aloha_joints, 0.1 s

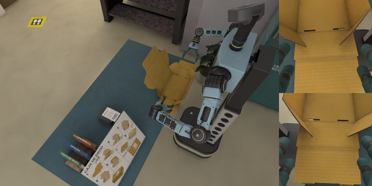R joints -21 51 1 108 95 -76 0, 322 -239 879, -3 73 -69, 100 6 2, 99, tips 18 -58 131, 19 58 131, -19 58 131, -19 -57 131. L joints -23 55 1 107 100 -73 -3, 322 255 880, -2 -73 -68, -100 5 -2, 99, tips 18 58 131, 19 -57 131, -19 -58 131, -19 58 131. Torso joints 777. Base. Camera 108 932 2121, 29 -46 -84, -88 -48 -4
[-0.403, 0.965, 0.023, 1.862, 1.741, -1.282, -0.053, 0.88, 0.018, 0.058, 0.131, 0.019, -0.057, 0.131, -0.019, -0.058, 0.131, -0.019, 0.058, 0.131, -0.370, 0.884, 0.020, 1.890, 1.650, -1.331, 0.001, 0.89, 0.018, -0.058, 0.131, 0.019, 0.058, 0.131, -0.019, 0.058, 0.131, -0.019, -0.057, 0.131, 0.777, 0.000, 0.000, 0.000]

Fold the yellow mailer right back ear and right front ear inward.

[-0.388, 0.955, -0.005, 1.839, 1.705, -1.252, -0.015, 0.89, 0.018, 0.058, 0.131, 0.019, -0.058, 0.131, -0.019, -0.058, 0.131, -0.019, 0.058, 0.131, -0.363, 0.875, 0.000, 1.868, 1.614, -1.300, 0.035, 0.89, 0.018, -0.058, 0.131, 0.019, 0.058, 0.131, -0.019, 0.058, 0.131, -0.019, -0.058, 0.131, 0.777, 0.000, 0.000, 0.000]
